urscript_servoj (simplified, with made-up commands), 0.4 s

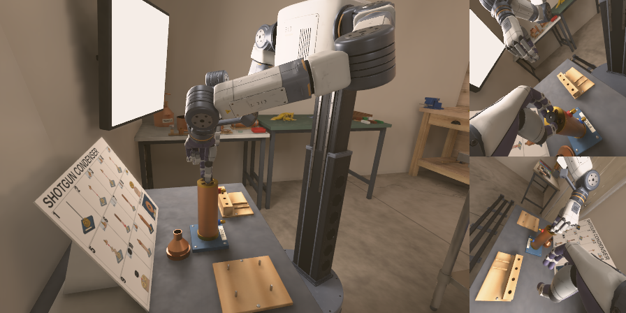R joints 5 17 -23 127 -149 87 165, 406 -71 239, 1 0 -100, 62 79 1, 35, tips 15 21 124, 24 71 125, 7 72 125, -10 40 66, -22 39 60. L joints 69 33 -92 73 117 -64 -86, 532 113 199, 0 -1 -100, 38 92 -1, 19, tips 16 -27 124, 23 -64 125, 5 -59 124, -10 -43 56, -22 -42 51. Torso joints 860. Base. Camera 815 694 464, -51 -80 -31, -85 53 3
right: servoj([0.0892, 0.2914, -0.4075, 2.2104, -2.5982, 1.5159, 2.8876])
right: rq_move(162)
right: set_thumb([0.015, 0.021, 0.124])
right: set_index([0.024, 0.071, 0.125])
right: set_middle([0.007, 0.072, 0.125])
right: set_ring([-0.010, 0.040, 0.066])
right: set_little([-0.022, 0.039, 0.060])
left: servoj([1.2110, 0.5784, -1.6105, 1.2683, 2.0359, -1.1167, -1.5011])
left: rq_move(203)
left: set_thumb([0.016, -0.027, 0.124])
left: set_index([0.023, -0.064, 0.125])
left: set_middle([0.005, -0.059, 0.124])
left: set_ring([-0.010, -0.043, 0.056])
left: set_little([-0.022, -0.042, 0.051])
set_torso([0.860])
set_base([0.000, 0.000, 0.0000])

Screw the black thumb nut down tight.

right: set_little([-0.021, 0.039, 0.060])
left: servoj([1.2133, 0.5810, -1.6157, 1.2751, 2.0310, -1.1172, -1.4946])
left: rq_move(174)
left: set_thumb([0.016, -0.025, 0.124])
left: set_index([0.023, -0.069, 0.125])
left: set_middle([0.006, -0.071, 0.125])
left: set_ring([-0.010, -0.041, 0.061])
left: set_little([-0.021, -0.039, 0.055])
set_base([0.000, 0.000, -0.0001])
